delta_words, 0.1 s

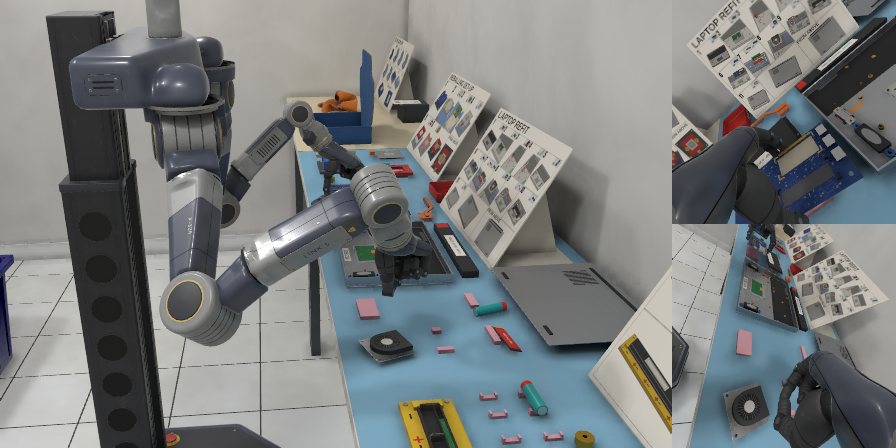R 92 507 999, 1 100 0, 41 0 91, 0, tips 17 41 106, 20 50 107, 7 45 63, -10 43 56, -22 42 51. L 24 553 1655, 3 100 0, -100 3 -3, 81, tips 15 1 124, 24 -95 125, 7 -95 125, -9 -40 58, -21 -41 52. Base. Camera 620, 0 36 93, 100 0 0

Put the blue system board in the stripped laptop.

R down 1 tipaway 0 open 1t503516489i503486489m500499501r500500500l500500500 L right 23 up 2 near 47 tipright 2 close 15t501489501i500504501m500504500r499499499l500499500 B500500500
